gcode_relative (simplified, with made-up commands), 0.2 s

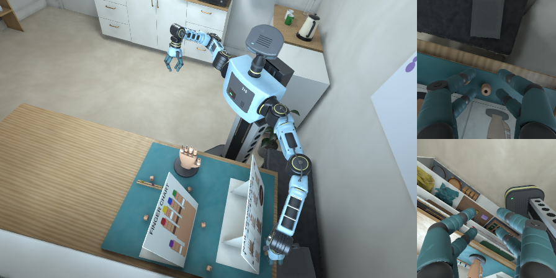R 283 -441 228, 17 13 -98, -98 15 -15, 31, tips 19 -24 131, 19 24 131, -19 23 131, -19 -24 131. L 370 693 48, -21 12 -97, 51 86 0, 33, tips 19 25 131, 19 -24 131, -19 -24 131, -19 24 131. Base. Camera 831 595 1051, -43 -44 -79, -83 54 15

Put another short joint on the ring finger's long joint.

T1 G91 G1 X0.0 Y0.0 Z0.0 A0.0 B0.0 C0.0 S31.7
T2 G91 G1 X-0.4 Y-0.1 Z-6.9 A0.0 B0.0 C0.0 S32.4
